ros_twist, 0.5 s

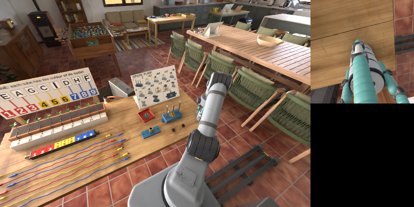R 425 -479 42, 0 0 -100, 49 -87 0, 70. Camera 14 133 807, 64 -31 -70, -44 -90 0

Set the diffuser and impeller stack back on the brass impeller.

twist: {linear: {x: 0.001, y: 0.000, z: -0.037}, angular: {x: 0.01, y: 0.01, z: 0.00}}
gripper: {position: 0.049}
